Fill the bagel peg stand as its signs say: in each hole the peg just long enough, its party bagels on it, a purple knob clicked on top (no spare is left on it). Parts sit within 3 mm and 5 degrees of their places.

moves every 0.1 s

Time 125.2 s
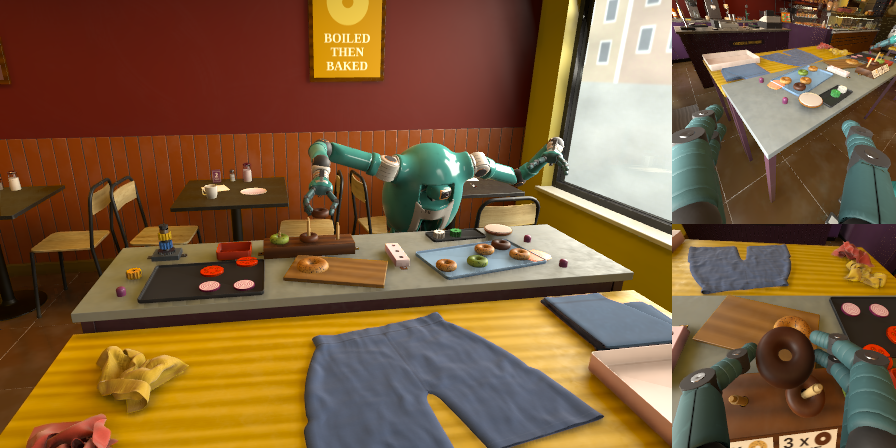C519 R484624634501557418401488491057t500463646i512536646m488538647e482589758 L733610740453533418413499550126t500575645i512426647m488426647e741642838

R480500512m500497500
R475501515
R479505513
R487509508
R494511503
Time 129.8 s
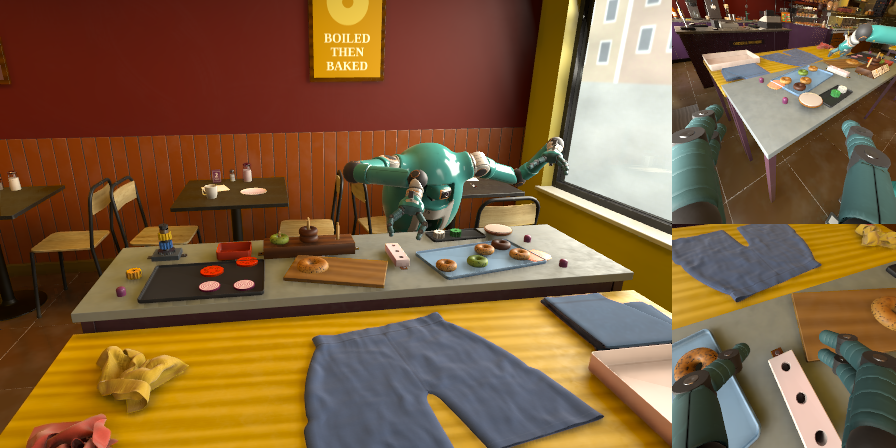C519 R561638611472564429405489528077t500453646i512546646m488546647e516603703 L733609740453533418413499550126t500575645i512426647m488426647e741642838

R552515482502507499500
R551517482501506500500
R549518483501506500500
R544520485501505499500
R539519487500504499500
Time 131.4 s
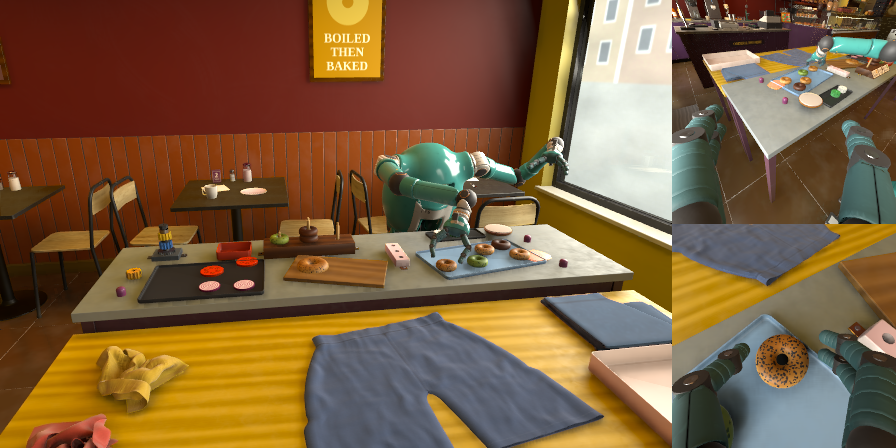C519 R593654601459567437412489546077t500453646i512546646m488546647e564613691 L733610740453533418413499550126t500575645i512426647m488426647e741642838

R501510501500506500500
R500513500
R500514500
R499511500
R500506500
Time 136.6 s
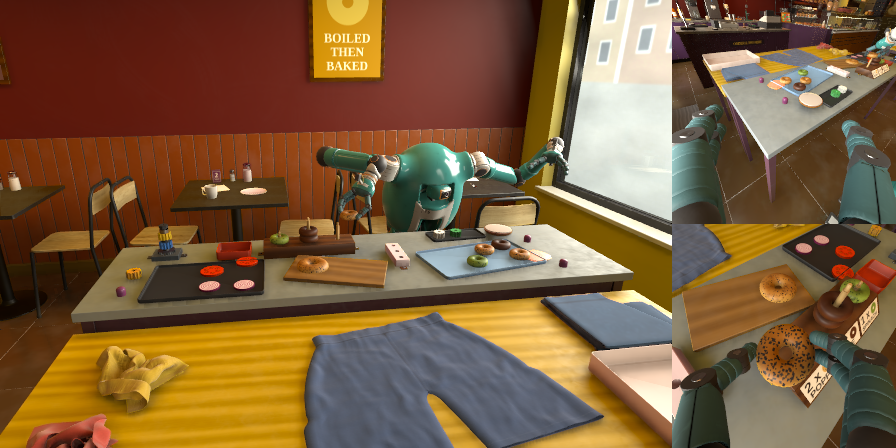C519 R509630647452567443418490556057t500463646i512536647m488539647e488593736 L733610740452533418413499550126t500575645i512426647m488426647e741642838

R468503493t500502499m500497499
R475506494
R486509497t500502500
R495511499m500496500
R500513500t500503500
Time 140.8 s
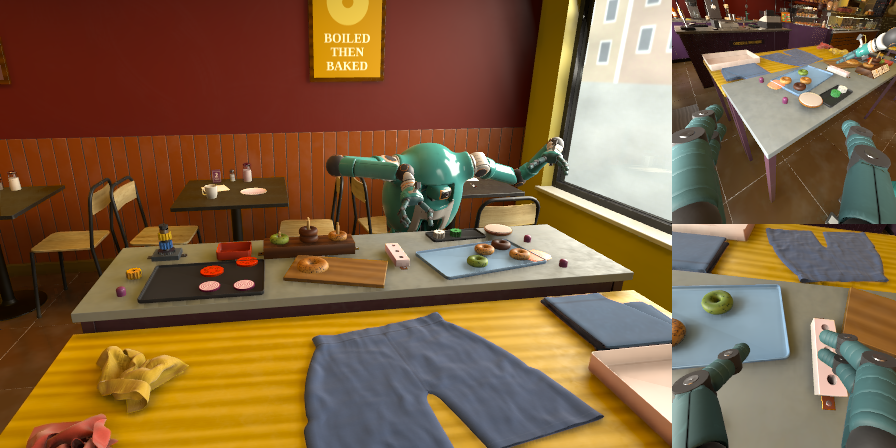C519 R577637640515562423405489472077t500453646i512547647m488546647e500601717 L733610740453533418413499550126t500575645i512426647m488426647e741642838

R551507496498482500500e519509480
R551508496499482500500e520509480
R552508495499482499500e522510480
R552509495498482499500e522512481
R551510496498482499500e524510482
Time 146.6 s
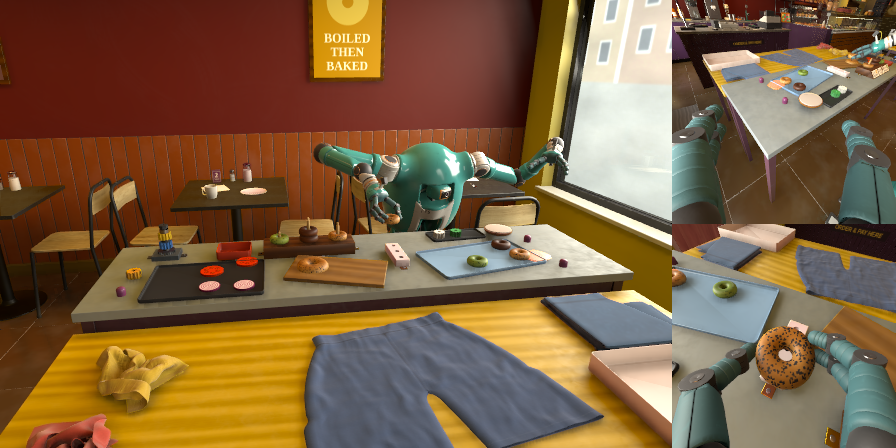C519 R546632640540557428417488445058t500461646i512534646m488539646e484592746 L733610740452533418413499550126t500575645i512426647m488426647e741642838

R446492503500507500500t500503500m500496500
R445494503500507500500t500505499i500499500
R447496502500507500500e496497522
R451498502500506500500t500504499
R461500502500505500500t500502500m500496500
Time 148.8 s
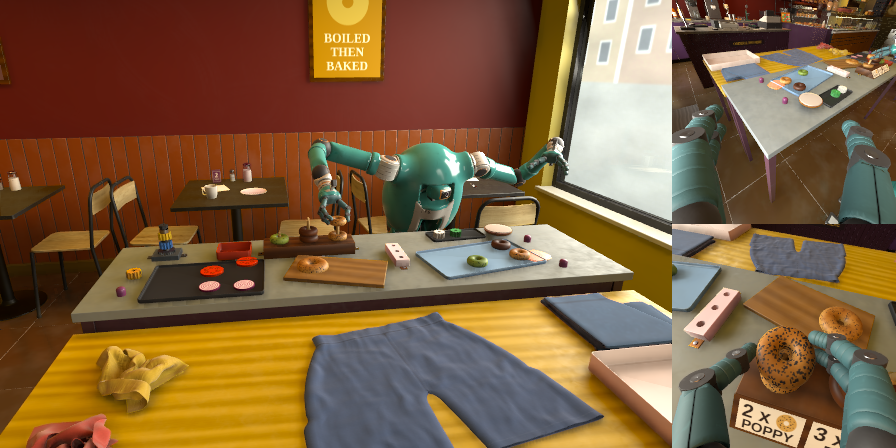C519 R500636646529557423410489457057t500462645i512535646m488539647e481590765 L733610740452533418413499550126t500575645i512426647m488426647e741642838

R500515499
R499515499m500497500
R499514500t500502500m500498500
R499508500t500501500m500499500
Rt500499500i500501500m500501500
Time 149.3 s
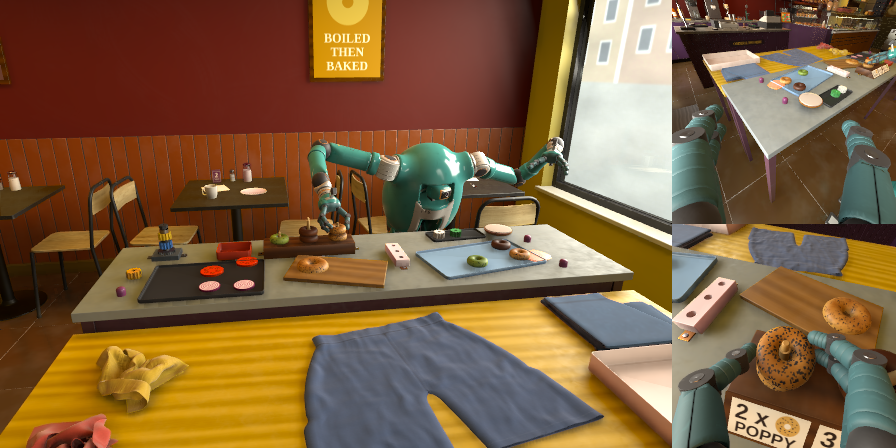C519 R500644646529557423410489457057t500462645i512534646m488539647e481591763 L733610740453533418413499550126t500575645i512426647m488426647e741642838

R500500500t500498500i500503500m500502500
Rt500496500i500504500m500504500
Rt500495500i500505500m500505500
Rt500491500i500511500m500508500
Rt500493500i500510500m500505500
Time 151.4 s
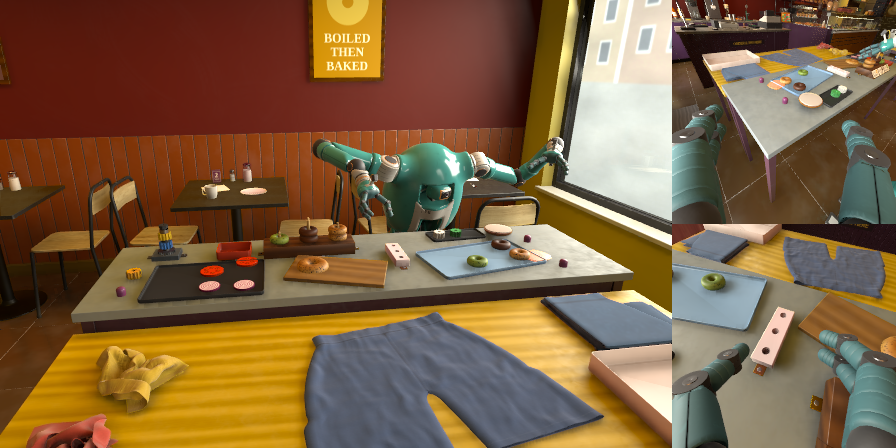C519 R542631646535560428415489449077t500452645i512546646m488547647e483589753 L733610740453533418413499550126t500575645i512426647m488426647e741642838

R554507500502497501500
R554507500502497501500
R554507500501496500500
R554508501501496500500e517512460
R554507501501497500500e520513459
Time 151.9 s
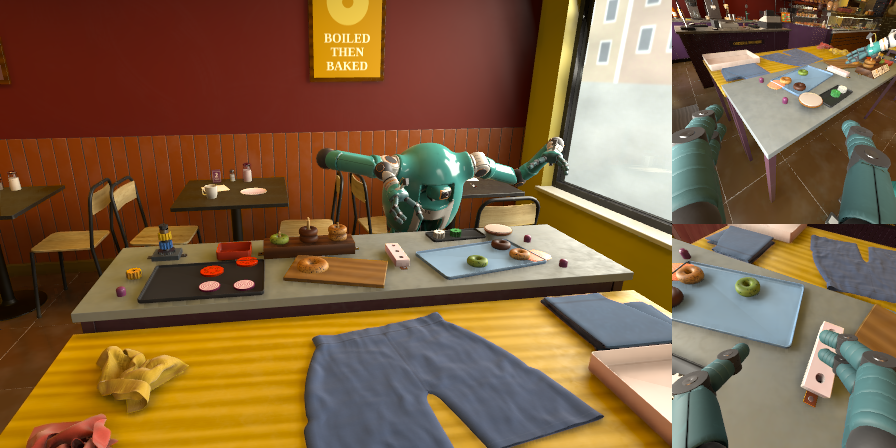C519 R571635646539562432418489443077t500452645i512546646m488547647e489596733 L733609740453533418413499550126t500575645i512426647m488426647e741642838

R555506500501497501500e524513458
R554508500501496501500e528514459
R554506500501496501500
R553507501501497501500
R554507500501497500500
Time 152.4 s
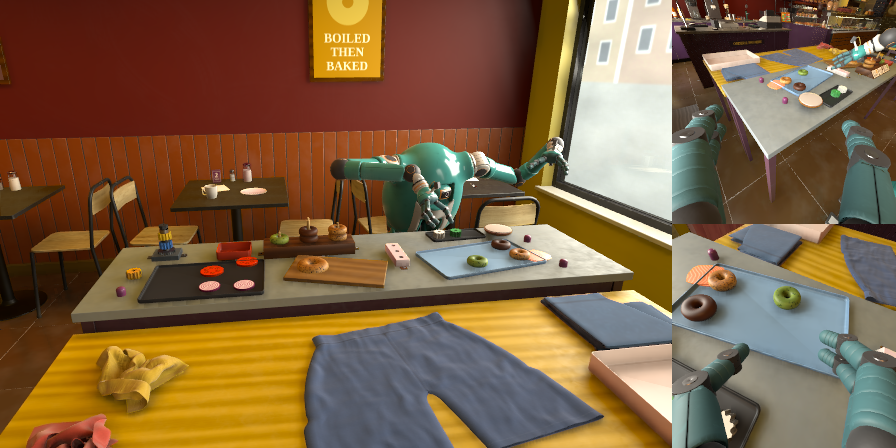C519 R598638647542563435422489439077t500452645i512546646m488547647e505603711 L733610740453533418413499550126t500575645i512426647m488426647e741642838

R554507500501496500500
R554507500501496501500
R554508500501497501500e545506475
R554509500501497500500
R553510500500497500500
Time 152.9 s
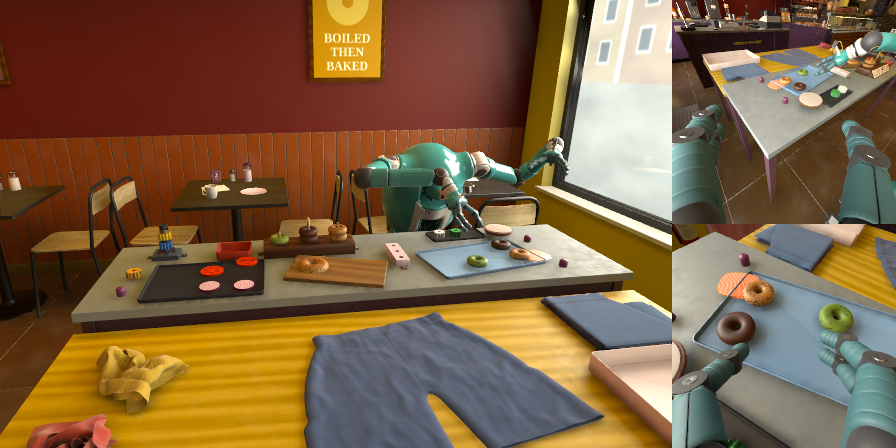C519 R627643647545565439426489434077t500452645i512546646m488547647e529609696 L733610740453533418413499550126t500575645i512426647m488426647e741642838

R552512500500497501500
R547515501501497501500
R540517500501497500500
R528515500
R517511500500499500500
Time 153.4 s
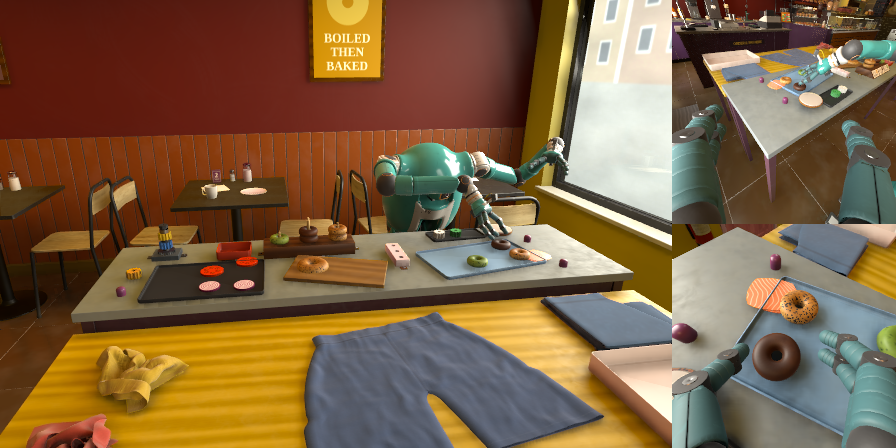C519 R654651647548567443430490430077t500452645i512546646m488547647e551614691 L733610740453533418413499550126t500575645i512426647m488426647e741642838

R508506500
hold
hold
hold
hold
R500505501
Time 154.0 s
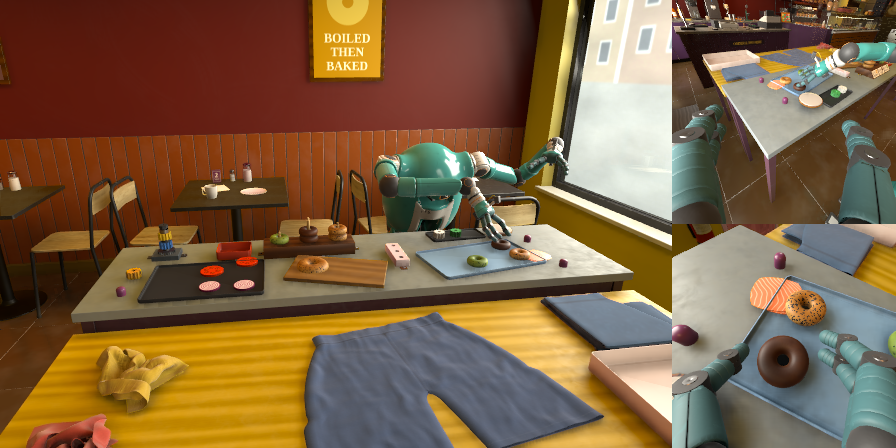C519 R656653647548567443430490429077t500452645i512546646m488547647e553615691 L733610740453533418413499550126t500575645i512426647m488426647e741642838

R500511501
R501514501
R500513500
R500512500
R500510500
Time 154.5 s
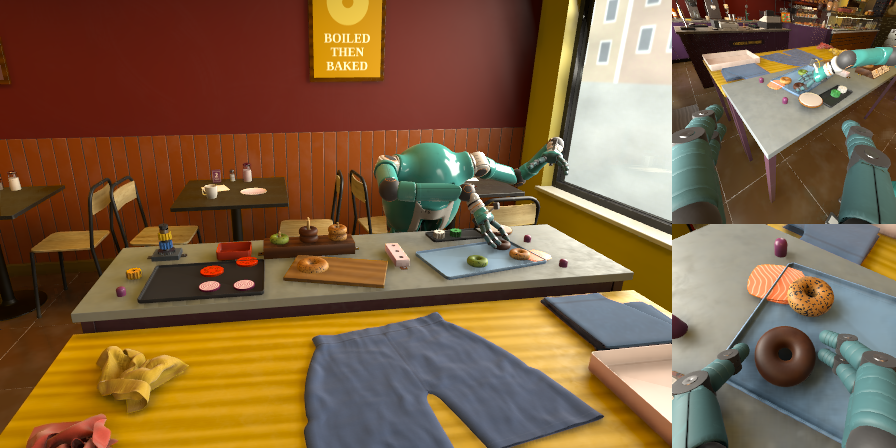C519 R656659648548567443430490429077t500452645i512546646m488547647e553619691 L733610740453533418413499550126t500575645i512426647m488426647e741642838

R500506500
hold
hold
Rt500504500i500495500m500496500
Rt500510500m500490500
Ri500495500m500495500
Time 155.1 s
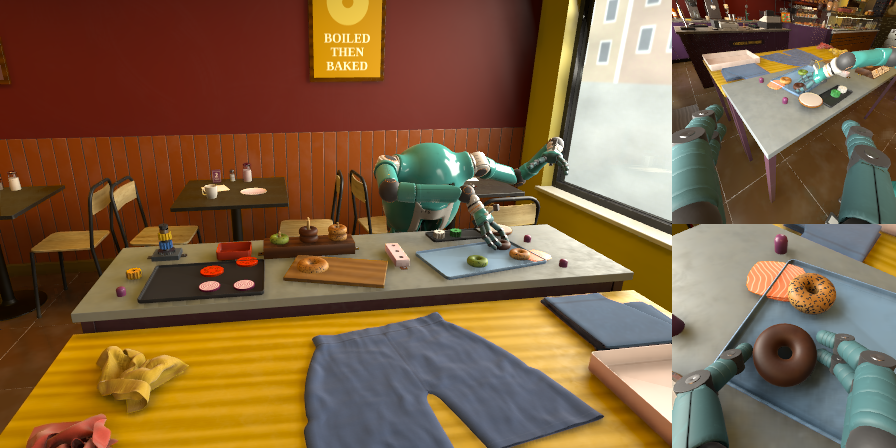C519 R656660648548567443430490429067t500458645i512543646m488541647e553620691 L733610740453533418413499550126t500575645i512426647m488426647e741642838

Rt500505500i500495500m500495500
Rt500498500i500495500m500500499
Rt500501500i500499500m500499500
Rt500506500i500498500m500496500
Rt500508499i500497500m500495500
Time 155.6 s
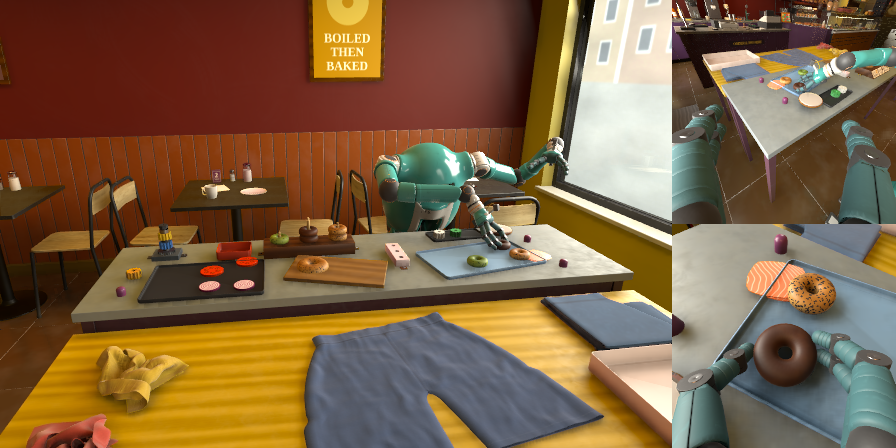C519 R656660648548567443430490429063t500460646i512538646m488542647e553620691 L733610740453533418413499550126t500575645i512426647m488426647e741642838

Rt500508499m500494500
Ri500496500m500492499
hold
Ri500496500
hold
R500498500
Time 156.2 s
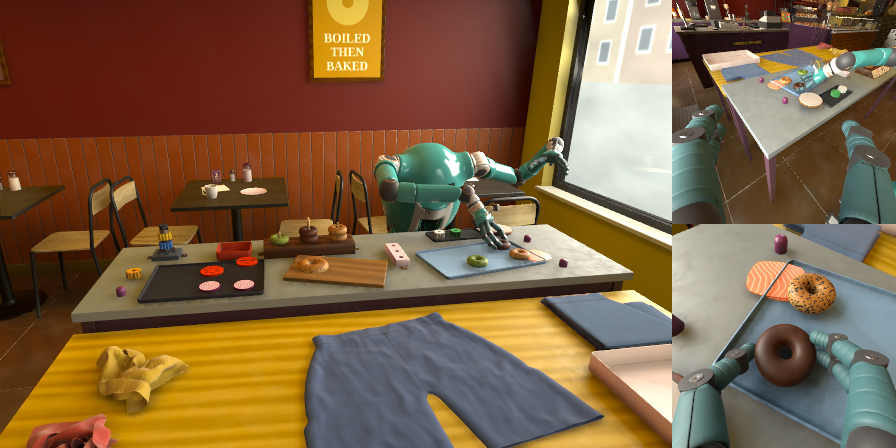C519 R656660648548567443430490429059t500462645i512536646m488540646e553620691 L733610740453533418413499550126t500575645i512426647m488426647e741642838

R500491500
R499482500t500507499m500493500e499486499
R492471499
R483465499500501500500
R471466499500503500500
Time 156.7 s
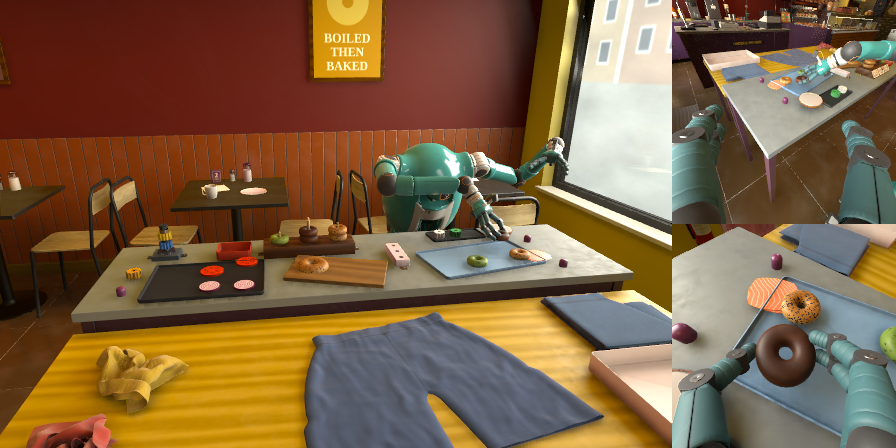C519 R652649647548566442430490430058t500463645i512535647m488540647e549613691 L733610740453533418413499550126t500575645i512426647m488426647e741642838

R461473498500504500500t500505500m500495500
R453480496500504500500i500499500
R449485496500504500500t500503500m500496500
R447490496500505500500i500500499
R446492496500505500500t500502500i500501500e457489519
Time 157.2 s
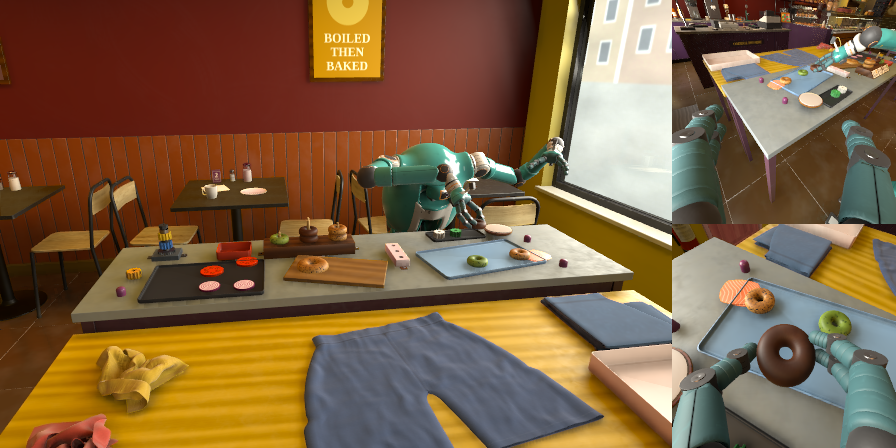C519 R627639645543566438424490436057t500463645i512535646m488540647e528607697 L733610740452533418413499550126t500575645i512426647m488426647e741642838

R445493496501505500500m500497500
R445493496501505500500
R445494496500505501500m500496500
R445493496500504501500i500499500m500495500
R446493496500504500500t500503500
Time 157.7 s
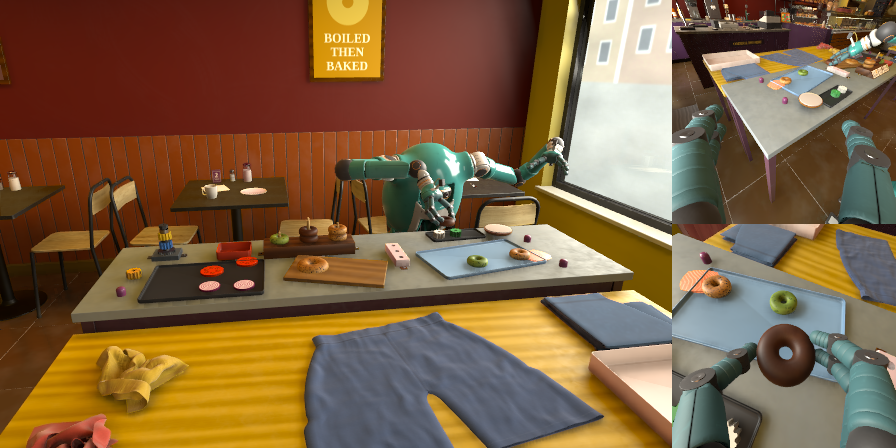C519 R597635643537567435419489442058t500463646i512536646m488539647e506602711 L733610740452533418413499550126t500575645i512426647m488426647e741642838

R446493496500505500500
R446493496500505500500
R445493496500505500500m500497500
R445493496500505500500
R445492496500505500500t500502500
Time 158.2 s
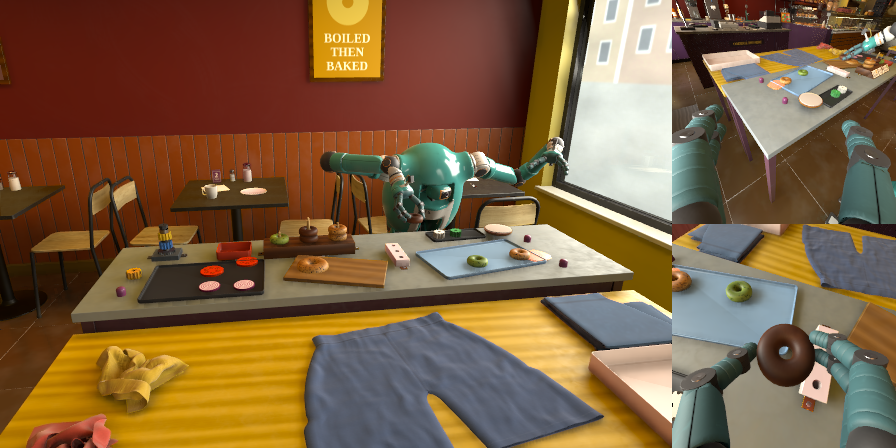C519 R567631641531566432414490450058t500463646i512536646m488539647e491597729 L733610740452533418413499550126t500575645i512426647m488426647e741642838

R445493495500505500500i500501500
R445493495500506500500
R445493496500506500500m500497499
R445492496500505500500t500502499
R445493496500505501500
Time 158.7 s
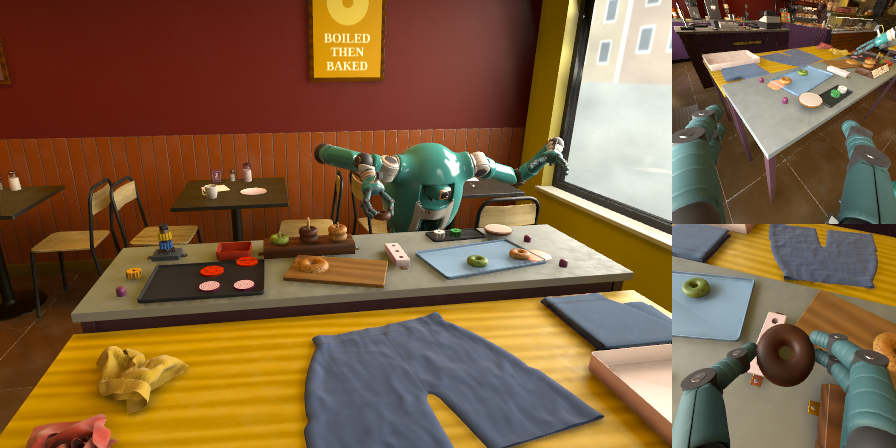C519 R537627638525566430410490459058t500463646i512536646m488539647e485591745 L733610740452533418413499550126t500575645i512426647m488426647e741642838

R445493495500505501500m500497500
R445494495500505500500t500504500i500499500m500496500
R445493496500505500500i500498500m500495500
R445494496500505500500t500505500e497501509
R445496496500505500500t500504499m500496500
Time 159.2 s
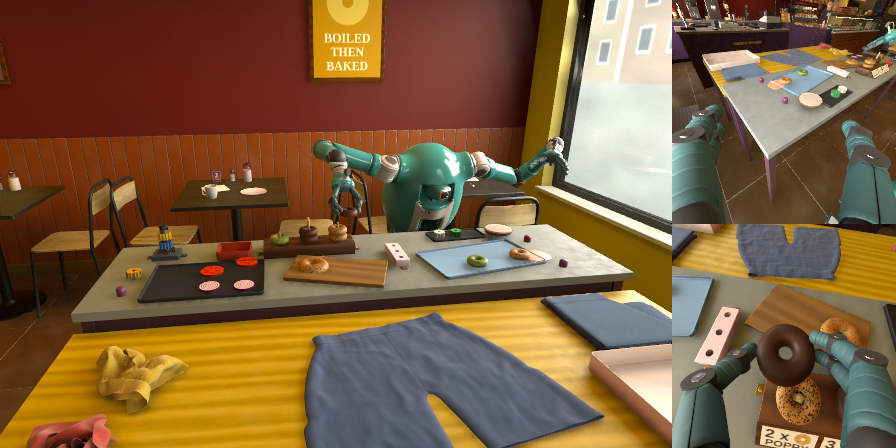C519 R510624636519567428406490466057t500463646i512536646m488539647e483589752 L733610740452533418413499550126t500575645i512426647m488426647e741642838

R450497495499505500500t500503499i500499500
R455500496500505501500t500502500m500497500
R467501497i500501500
R478503498500502500500t500501500
R489502500
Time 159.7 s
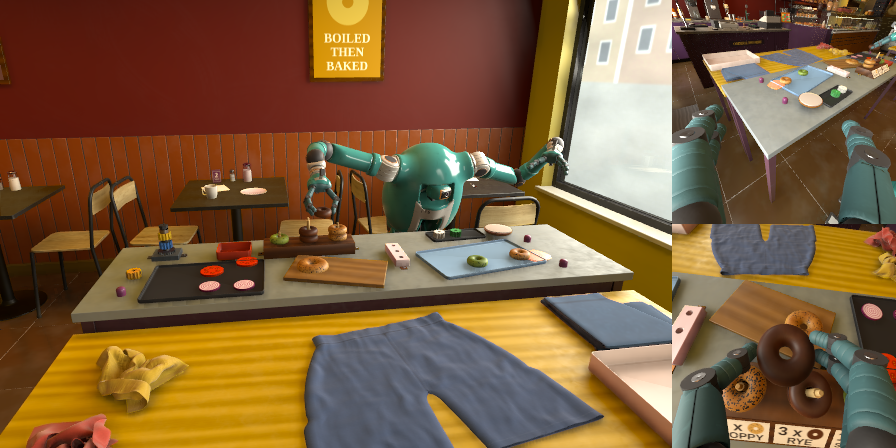C519 R487624634514567427404489472058t500463646i512536647m488539647e483590752 L733610740452533418413499550126t500575645i512426647m488426647e741642838

hold
Rt500503500
Rt500504499i500499500m500496500
hold
hold
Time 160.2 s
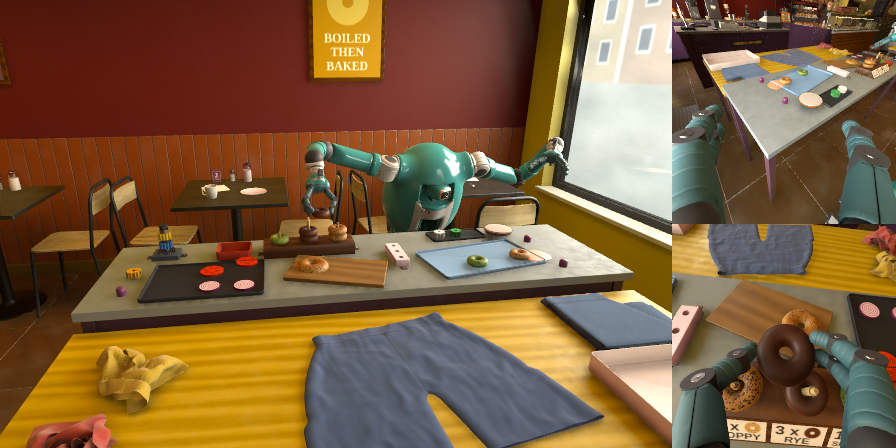C519 R485624634513567427404490474057t500463645i512536646m488539647e483589752 L733610740453533418413499550126t500575645i512426647m488426647e741642838

R493500504t500502500m500496500
R486501509
R478501514
R475502517
R479507514
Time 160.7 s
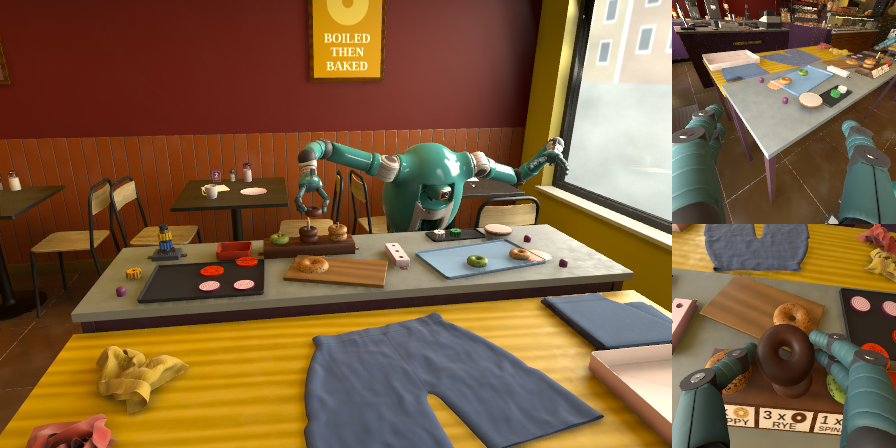C519 R476625639513567427404490473058t500463646i512536647m488539647e482588756 L733610740452533418413499550126t500575645i512426647m488426647e741642838

R488511508
R495513502
R499514500
R500515500
R500516500
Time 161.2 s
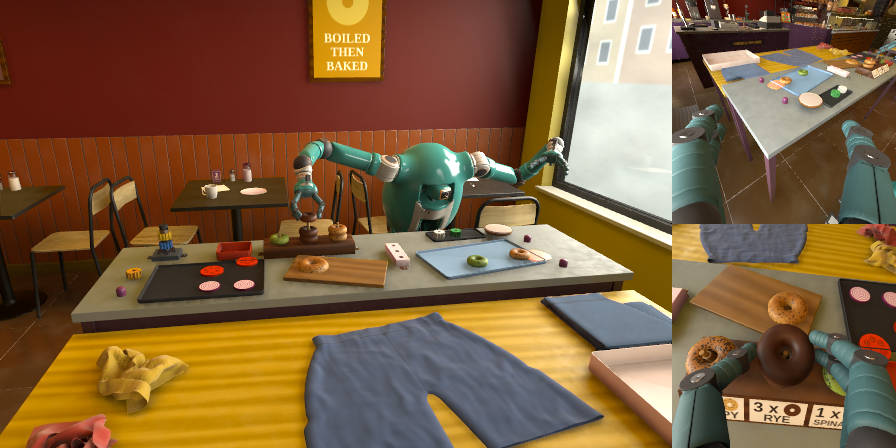C519 R473632641513567427404490473058t500463646i512536647m488539647e482588758 L733610740453533418413499550126t500575645i512426647m488426647e741642838

R500515500
R501514500t500502500m500498500
R501508500t500501500m500499500
R500503500t500499500i500501500m500501500
Rt500498500i500503500m500502500
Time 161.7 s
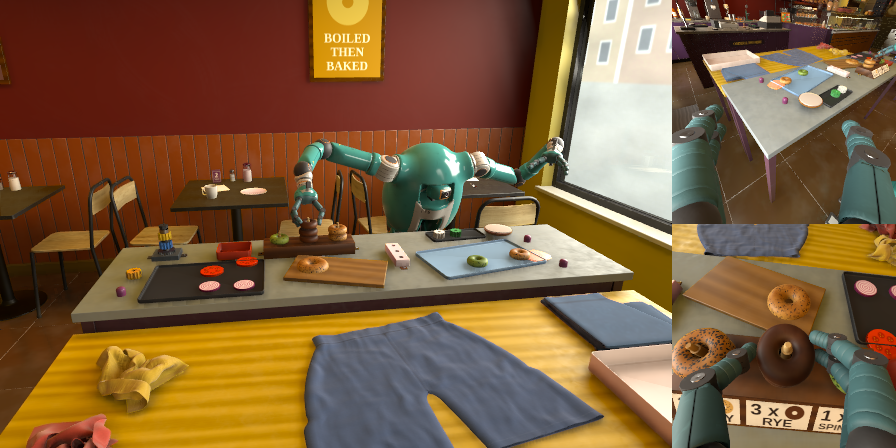C519 R473637641513567427404490473058t500462646i512536647m488540647e482589757 L733610740453533418413499550126t500575645i512426647m488426647e741642838

Rt500496500i500504500m500504500
Rt500495500i500505500m500505500
Rt500491500i500510500m500508500
Rm500505500
hold
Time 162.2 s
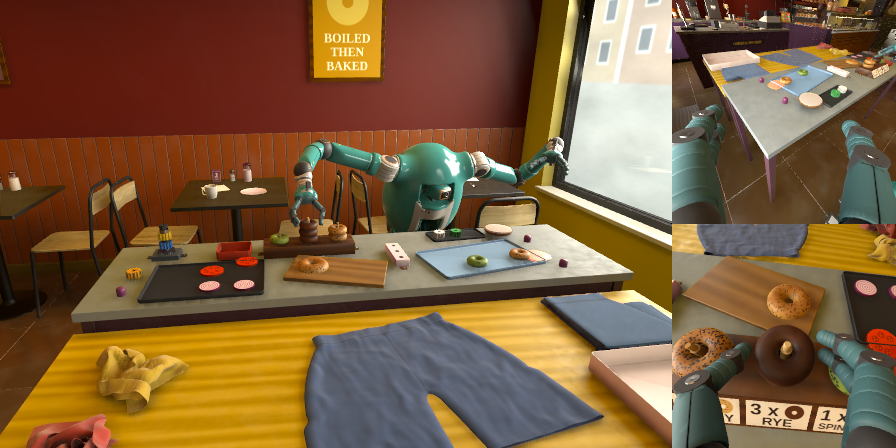C519 R473637641513567427404490473076t500453646i512545647m488547647e482589757 L733610740453533418413499550126t500575645i512426647m488426647e741642838

hold
hold
hold
R500492500
R500483500
R500474500
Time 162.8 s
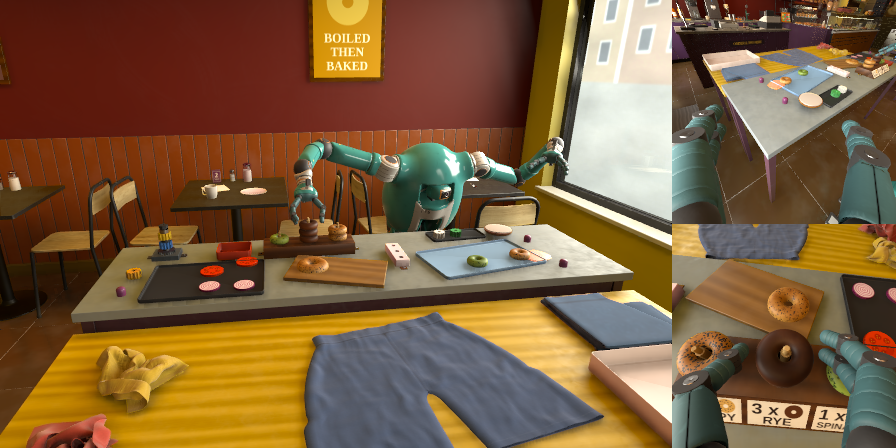C519 R473635641513567427404490473079t500452646i512547647m488548647e482589758 L733610740453533418413499550126t500575645i512426647m488426647e741642838

R500470500
R500474500
R500481500
R501490500
hold
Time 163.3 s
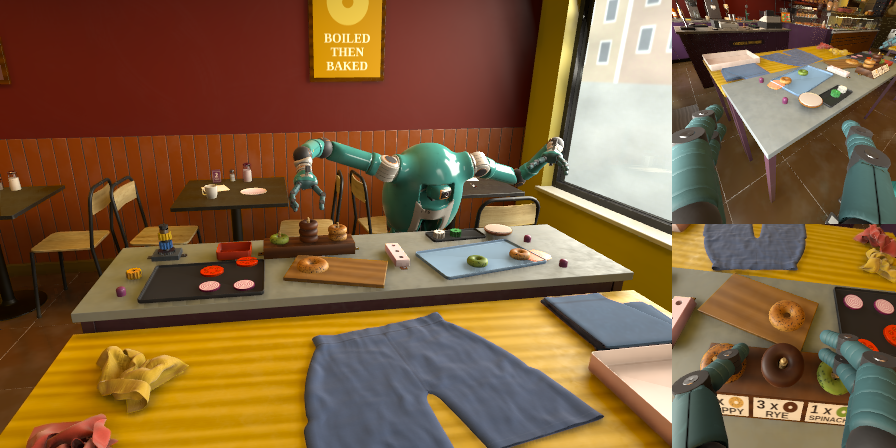C519 R473622641513567427404490473079t500452646i512547647m488548647e482588758 L733610740453533418413499550126t500575645i512426647m488426647e741642838

hold
hold
B500499499
B501496494
B502492488
B504488482
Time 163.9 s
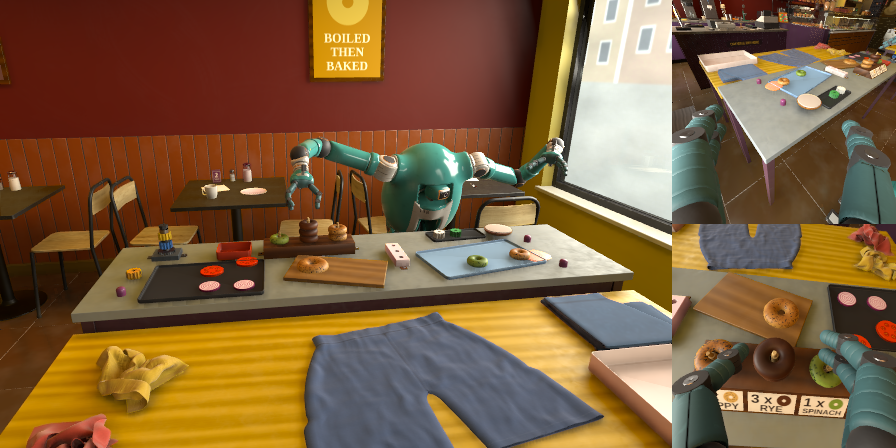C519 R469622643512567426404489475079t500452646i512547647m488548647e480588759 L731610737451533419414499552126t500575645i512426647m488426647e740642835

B505484476
B506480470
B507477465
B507474460
B508470455
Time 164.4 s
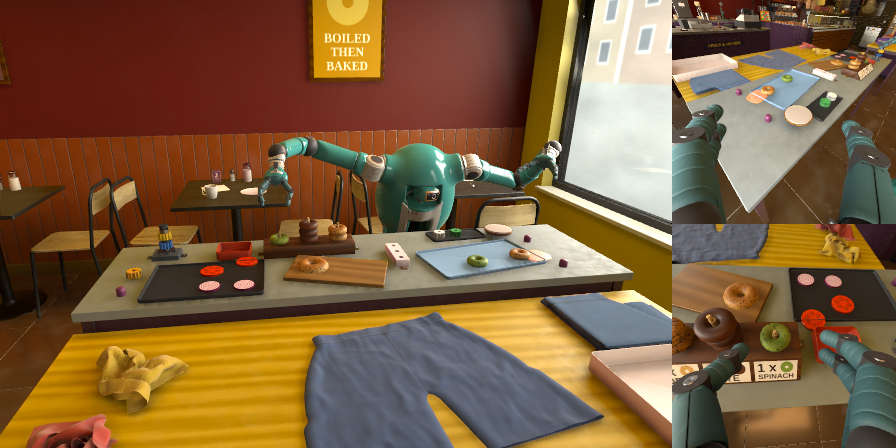C519 R441622656503567426401490487079t500452646i512547647m488548647e465588770 L711610718442533426421499561126t500575645i512426647m488426647e733642814

B509468451
B509466449
B509464446
B510462444
B510461442
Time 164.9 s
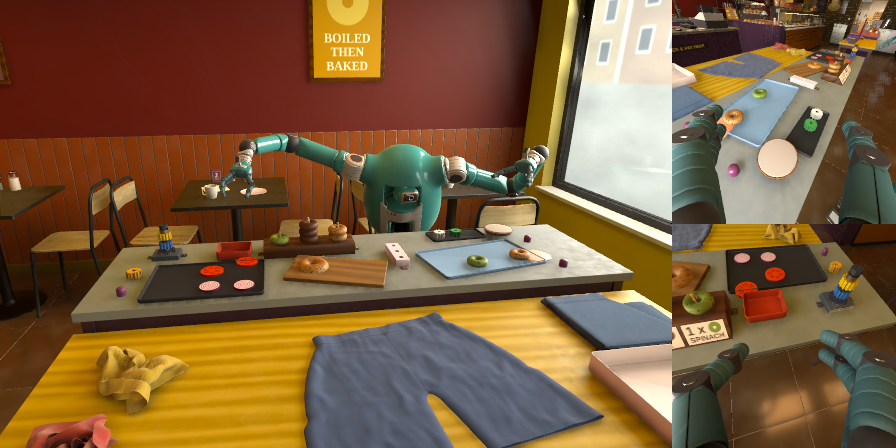C519 R392622689487567427401490508079t500452646i512547647m488548647e443588792 L670610691427533440436499577126t500575645i512426647m488426647e714642783

B510461441
B510461441
B510462442
B510463444
B509464445
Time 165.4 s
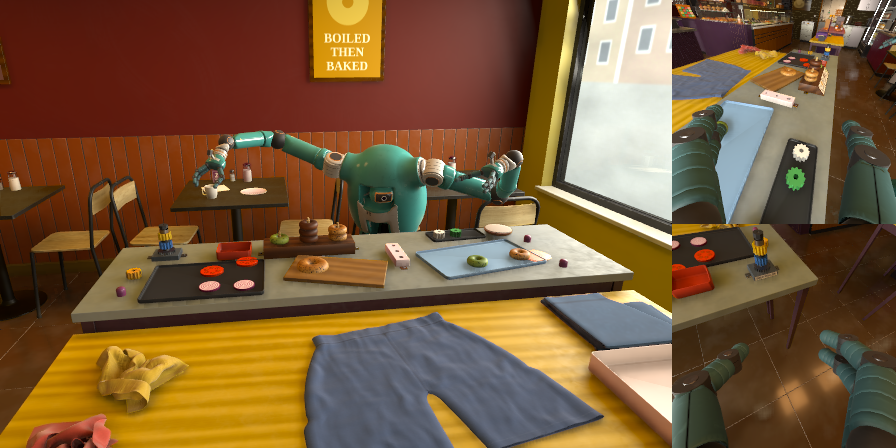C519 R352622731471567431405490530079t500452646i512547647m488548647e425588821 L624610673416533457454499589126t500575645i512426647m488426647e687642753

B509465448
B508467451
B508470455
B508474459
B507477465
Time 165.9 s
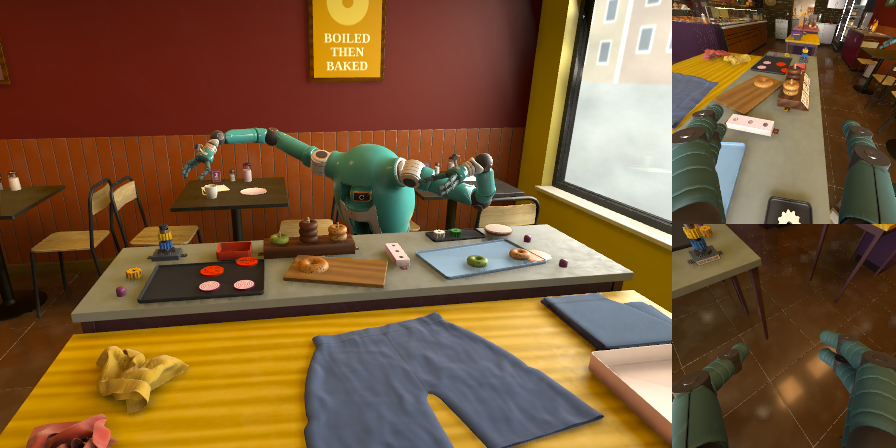C519 R328622770460567437412490546079t500452646i512547647m488548647e414588847 L585609666410533472470499596126t500575645i512426647m488426647e660642734

B506480470
B504483475
B503488481
B502492488
B502496494
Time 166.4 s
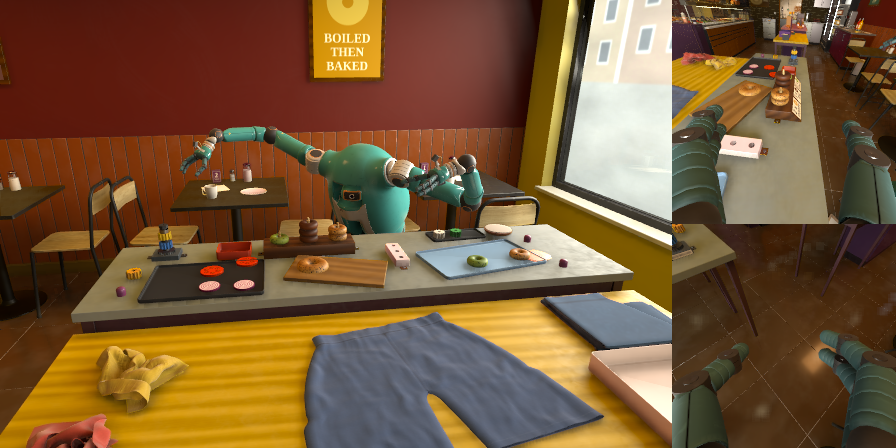C519 R320622788455567440415490552079t500452646i512547647m488548647e411588861 L569609666408533479478499597126t500575645i512426647m488426647e647642726

hold
R500500500
hold
hold
hold
R500499500 L501500499t500499500i500501500m500501500
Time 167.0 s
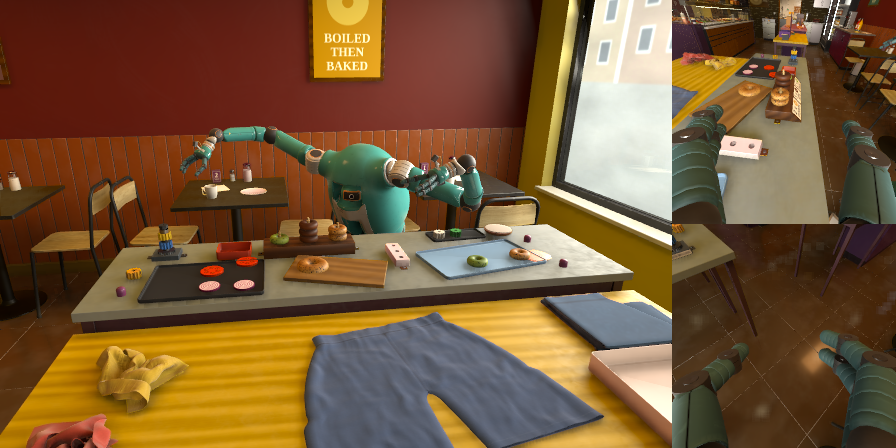C519 R320622788455567440415490552079t500452646i512547647m488548647e411588861 L569610665408533479478499597126t500575645i512426647m488426647e646642726

R500495500498500500500 L507502497500497499500t500491500i500509500m500509500
R500490501495500499500 L514504494500494498500t500488500i500512500m500512500
R500484501492499499500 L523507490499490498500t500489500i500511500m500511500
R500480501491499499500 L531510486499487497500t500492500i500511500m500511500
R500483501492500499500 L536512484499485496500t500494500i500511500m500511500
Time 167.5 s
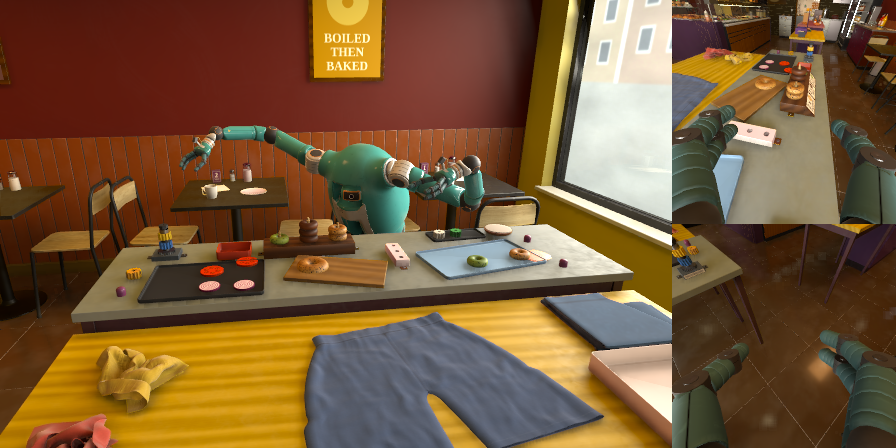C519 R320617788457562435415495552079t500452646i512547647m488548647e412588862 L576612662412535469467501594106t500562646i512439647m488439647e647643731

R500487501494500499500 L538512483499484495500t500494500i500511500m500511500
R500494500496500500500 L539512482500483495500t500494500i500511500m500511500
L539512482500483495500t500493500i500511500m500511500e505496519
R500500500500500500500 L539512482500483496500t500492500i500511500m500511500
L539511482501483496500t500492500i500511500m500511500
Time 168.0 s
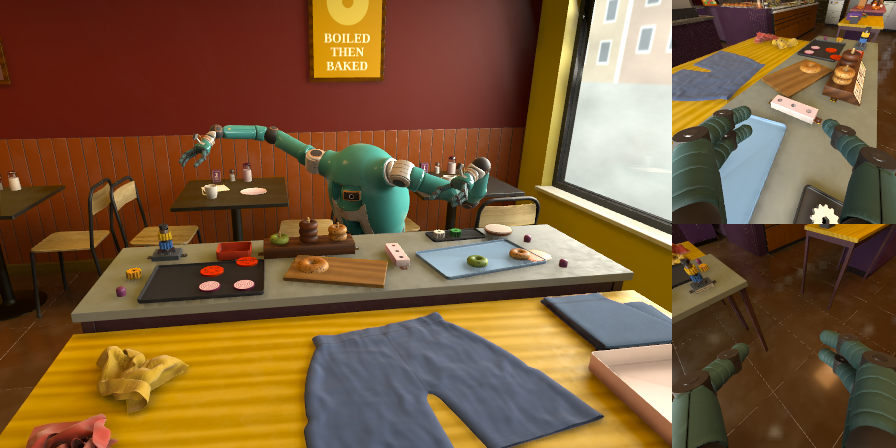C519 R320612788457557430415500552079t500452646i512547647m488548647e412588862 L600619650430542442438506578077t500551646i512458647m488458647e649643741

L539512482501483495500t500491500i500512500m500512500
L539512481501483495500t500491500i500512500m500512500
L538512482501483496500t500491500i500505500m500505500
L538512482501483496500t500489500i500505500m500505500
L538512481502483496500t500488500
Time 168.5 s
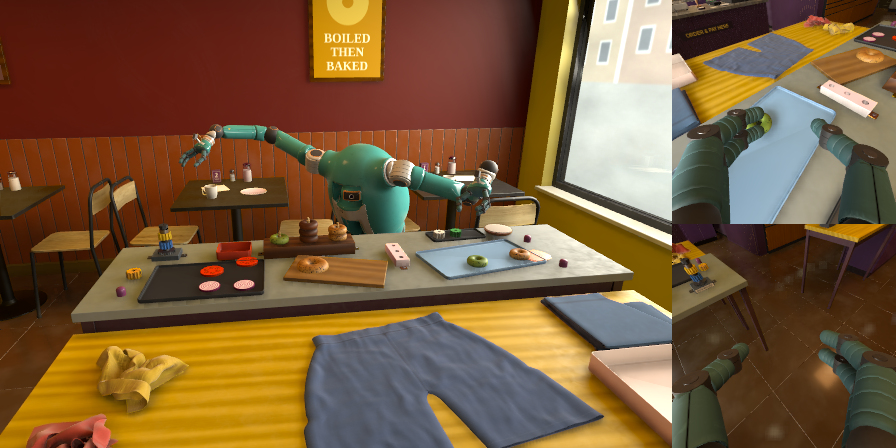C519 R320612788457557430415500552079t500452646i512547647m488548647e412588862 L621626640455548425418510556050t500537646i512470647m488470647e651640745

L538512481502482496500t500497499i500505499m500505499
L538512481502482496500t500491497i500510497m500510497
L538512481503483496500t500497500i500500499m500500499
L538512481503483496500i500497501m500497501
L538512481503483496500t500500501
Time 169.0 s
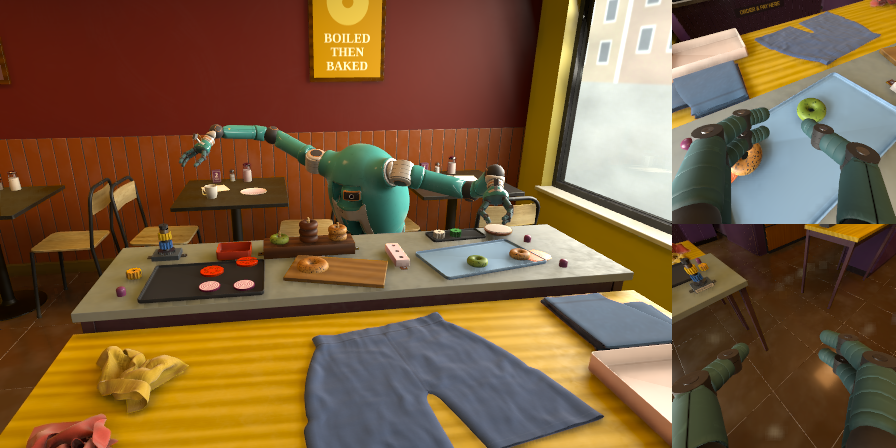C519 R320612788457557430415500552079t500452646i512547647m488548647e412588862 L643632629484554417405515528036t500528645i512475646m488475646e652635744

L538512481503482497500
L538512481503482497500e499495485
L538512480503483497500
L538512480503483497500
L538513481504482497500
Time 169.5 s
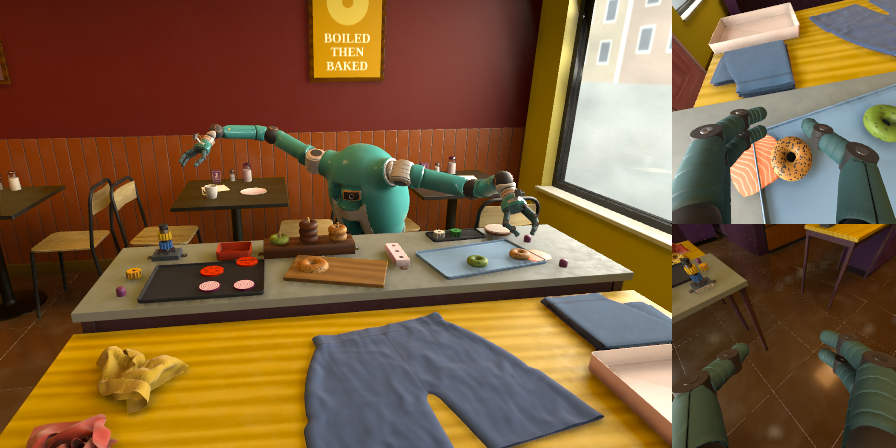C519 R320612788457557430415500552079t500452646i512547647m488548647e412588862 L664639619513559420402519498038t500528646i512473647m488473647e652631735

L537514481504482498500
L536515480504483498500
L536516480504483498500
L534518481503484499500
L531519484503486499500
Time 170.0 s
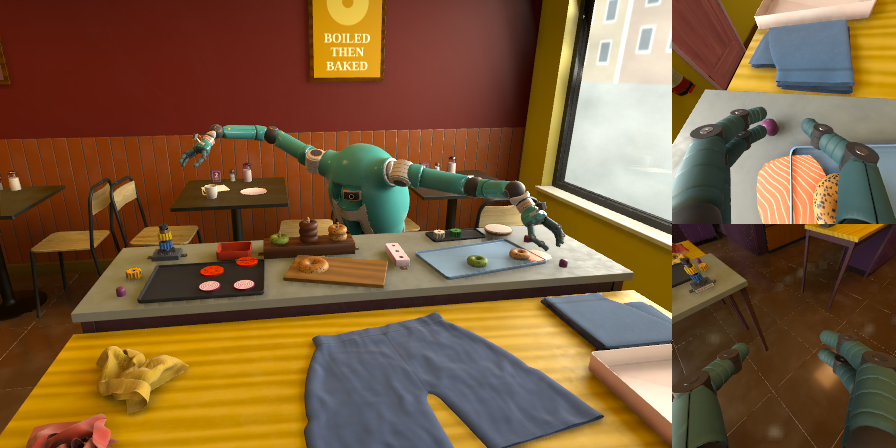C519 R320612788457557430415500552079t500452646i512547647m488548647e412588862 L685648608539563433408523469038t500528646i512473647m488473647e648625720

L523516488503489499500
L514512492502493500500
L506507496500497500500
L502503499500499500500
hold
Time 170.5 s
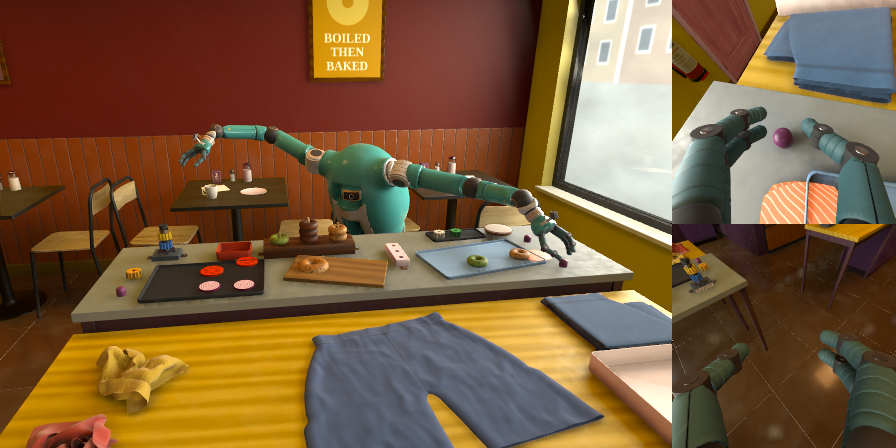C519 R320612788457557430415500552079t500452646i512547647m488548647e412588862 L692653605546565440412525459038t500528646i512473647m488473647e644623711

hold
hold
L502504502
L504509504
L504513504e501509502
L502514502e500510501
